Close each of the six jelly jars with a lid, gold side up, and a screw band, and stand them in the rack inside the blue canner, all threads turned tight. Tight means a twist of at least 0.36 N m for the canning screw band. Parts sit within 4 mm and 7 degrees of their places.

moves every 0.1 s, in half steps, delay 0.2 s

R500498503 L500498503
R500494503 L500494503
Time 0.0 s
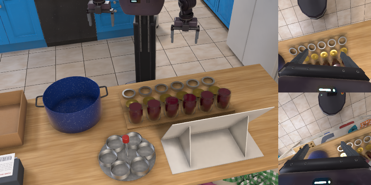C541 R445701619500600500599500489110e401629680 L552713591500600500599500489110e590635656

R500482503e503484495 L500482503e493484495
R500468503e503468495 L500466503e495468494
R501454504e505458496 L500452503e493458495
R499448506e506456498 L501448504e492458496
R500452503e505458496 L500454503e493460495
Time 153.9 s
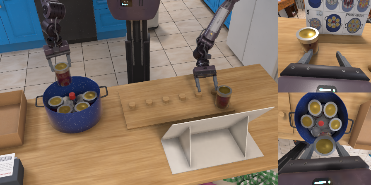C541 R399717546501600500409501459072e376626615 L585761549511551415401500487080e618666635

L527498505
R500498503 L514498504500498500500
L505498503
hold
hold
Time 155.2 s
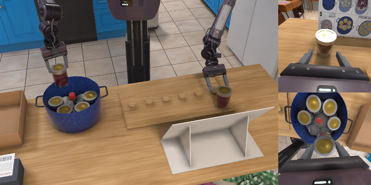C541 R396719547500600500411500454072e374629615 L597761551517551416402500480080e619663639

hold
R500506503 L502500499
R499522506 L502504493497500500500
R498550507e493534488 L502510483
R498572504e490548485 L503516475496500498500
R498588504e491560482 L505520468494498499500
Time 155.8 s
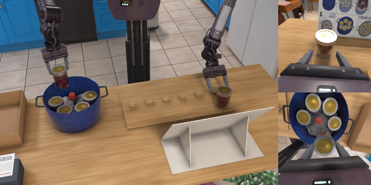C541 R396723547500600500411500454072e374630614 L597762549517550415402500480080e619664638

R500594503e492564483 L507522467494498499500
R500584503e499552483 L508518468494500499500
R500566503 L506514475496500498500
R501548504 L505508483497500500500
R501536504e501534492 L503506490497500500500
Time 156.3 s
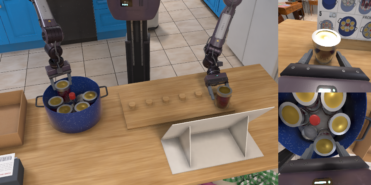C541 R396748547500600500411500454072e372646610 L599767540518546413402500480080e616670629

R500522503e499528496 L502504496
R498514504499500498510e502512496 L500500497500500500475
R501504502499500498505e505500493 L502498499
R501502504
hold
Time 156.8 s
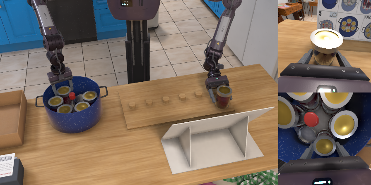C541 R396756547500600499411500454072e372652609 L600769537518545412402500480080e615672626

hold
hold
R500496503 L498498501
R500486503 L487496500
R498470501 L473492498
R498446501 L448490495500504500500
